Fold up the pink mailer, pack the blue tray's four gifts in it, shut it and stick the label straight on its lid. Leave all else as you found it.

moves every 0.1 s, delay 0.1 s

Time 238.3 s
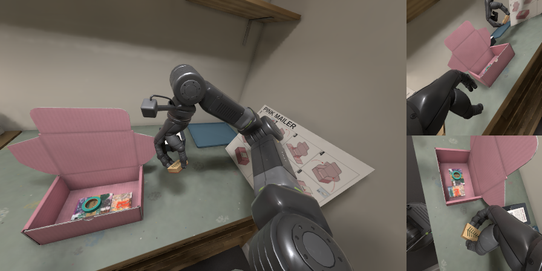C533 R487575320539588473421547539031t514519624i524565625m506565625r490543556l478541551e555554347 L409586256504595532488532406040t515480625i521425625m505425625r491462558l479462554e396590153 E450526

R460507485508501514500
R458508492510504516500
R457507495511504516500
R456508495512504516500
R457509495512504517500
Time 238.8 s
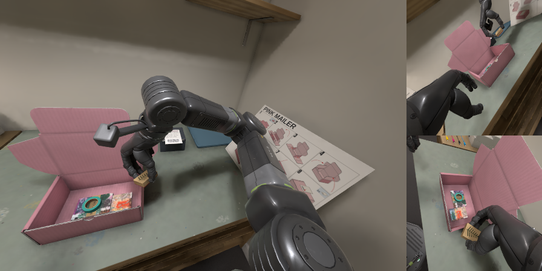C533 R466579312518597487413522545031t514519624i524565625m506565625r490543556l478541551e541554348 L409586256504595532488532406040t515480625i521425625m505425625r491462558l479462554e396590153 E450526

R463517496510504515500
R470529497508503512500
R482541498505502507500
R493550500
R499545500e506522499
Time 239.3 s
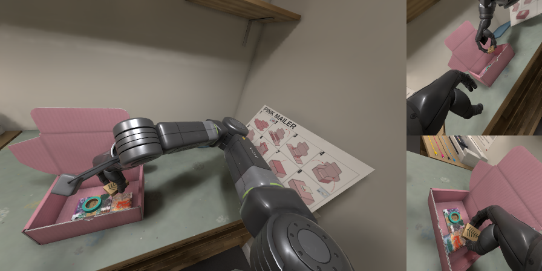C533 R448591311497600502414496551031t514519624i524565625m506565625r490543556l478541551e530561348 L410586256504595532488532406040t515480625i521425625m505425625r491462558l479462554e397590153 E450526

R501530500500500501500
R501517500
R501514500
R501510500
hold
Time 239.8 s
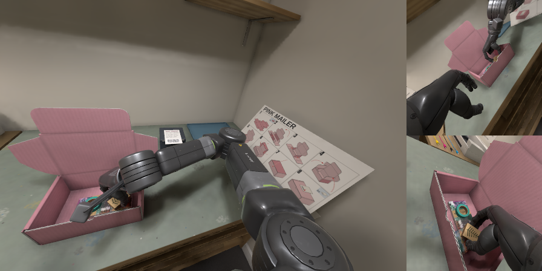C533 R447607311496600503414495551031t514519624i524565625m506565625r490543556l478541551e532569348 L409586256504595532488532406040t515480625i521425625m505425625r491462558l479462554e397590153 E450526

hold
Rt502515497i499493498
Rt501507499i499497499m500496499
Rt500499500i500501500m500501500
hold
Rt500498500i500502500m500502500
Rt500498500i500502500m500502500
Rt500496500i500503500m500503500
Rt500491500i500511500m500512500r500499502l501498502
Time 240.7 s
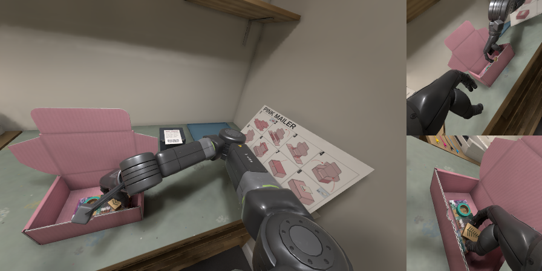C533 R447608311496600503414495551035t514518624i524568625m506568625r490543556l478541551e532569348 L409586256504595532488532406040t515480625i521425625m505425625r491462558l479462554e397590153 E450526

Rt501490500m500511500r500498506l500498505
Rt501490500r500499504
Rt501492500r500499507
Rl500501503
Rr500499505
